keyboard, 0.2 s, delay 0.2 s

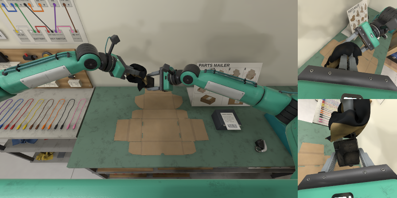R 5 445 483, -80 50 33, 1 -53 85, 63. L -57 366 465, 72 59 37, 46 -1 -89, 3. Base. Head 0 50. Camera 739, 0 77 64, 100 0 0

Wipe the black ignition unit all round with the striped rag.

R> f1 q1 x10 L> d8 f6 w4 x1
